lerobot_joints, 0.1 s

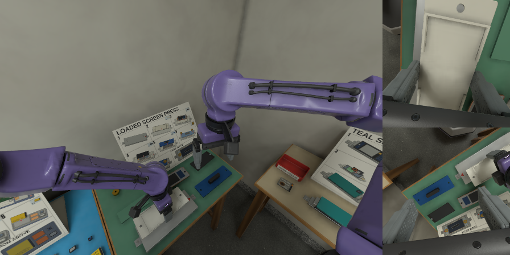R joints 151 48 56 119 -17 -106 91, 386 -176 330, 0 0 -100, 0 100 0, 94. L joints 124 3 46 106 -44 -55 23, 410 4 75, 0 1 -100, 92 38 1, 79. Torso joints 742. Base. Camera 132 -26 670, 75 -24 -62, -30 -95 0
{"right_j1.pos": 150.8, "right_j2.pos": 48.4, "right_j3.pos": 56.2, "right_j4.pos": 118.8, "right_j5.pos": -16.6, "right_j6.pos": -106.2, "right_j7.pos": 91.2, "right_grip.pos": 100, "left_j1.pos": 124.3, "left_j2.pos": 3.2, "left_j3.pos": 45.6, "left_j4.pos": 106.2, "left_j5.pos": -43.7, "left_j6.pos": -54.6, "left_j7.pos": 22.8, "left_grip.pos": 84, "t1.pos": 741.6, "forward.pos": 0.0, "left.pos": 0.0, "turn_left.pos": 0.0}

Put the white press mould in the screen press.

{"right_j1.pos": 150.8, "right_j2.pos": 48.3, "right_j3.pos": 56.3, "right_j4.pos": 118.8, "right_j5.pos": -16.6, "right_j6.pos": -106.1, "right_j7.pos": 91.2, "right_grip.pos": 100, "left_j1.pos": 122.8, "left_j2.pos": -0.1, "left_j3.pos": 45.8, "left_j4.pos": 105.1, "left_j5.pos": -44.6, "left_j6.pos": -52.8, "left_j7.pos": 24.2, "left_grip.pos": 74, "t1.pos": 741.6, "forward.pos": -0.1, "left.pos": 0.0, "turn_left.pos": 0.0}
